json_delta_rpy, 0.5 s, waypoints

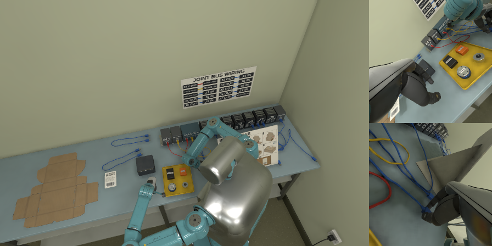R 276 -155 30, -19 12 -97, -52 -85 0, 3, tips 15 33 124, 16 58 125, 6 44 68. L 420 175 171, 0 0 -100, -68 73 0, 15, tips 15 -26 124, 15 -68 125, 6 -43 74. Base. Camera -127 472 1492, 42 -47 -78, -79 -61 -5

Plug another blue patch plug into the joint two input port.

{"right": {"position": {"x": 52.2, "y": -56.7, "z": 40.0}, "rotation": {"roll": 0.0, "pitch": -0.1, "yaw": -22.7}, "grip": 0.00, "thumb": {"thumb_x": 2.1, "thumb_y": 17.7, "thumb_z": -5.9}, "index": {"index_x": 3.0, "index_y": -17.0, "index_z": -6.6}, "middle": {"middle_x": 0.0, "middle_y": 0.1, "middle_z": -4.9}}, "left": {"position": {"x": 0.0, "y": -0.1, "z": 0.0}, "grip": 0.15, "thumb": {"thumb_x": 0.4, "thumb_y": 0.6, "thumb_z": -0.3}, "index": {"index_x": 0.4, "index_y": 0.5, "index_z": -0.2}, "middle": {"middle_x": -0.1, "middle_y": 0.1, "middle_z": -0.6}}, "base": {"forward": -0.1, "left": -0.1, "turn_left": 0.0}}
